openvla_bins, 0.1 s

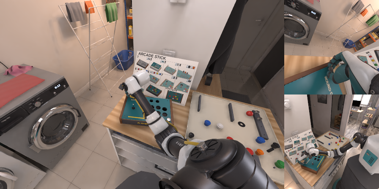R -80 7 769, -3 73 68, -55 -58 60, 13, tips 16 34 123, 24 61 125, 6 63 125, -10 40 62, -21 40 56. Base. Head -38 42. Camera 611, 2 -73 -69

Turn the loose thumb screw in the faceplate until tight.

128 128 128 127 156 155 0 128 129 128 128 128 128 128 128 128 128 128 127 127 128 127 128 128 128 128 128
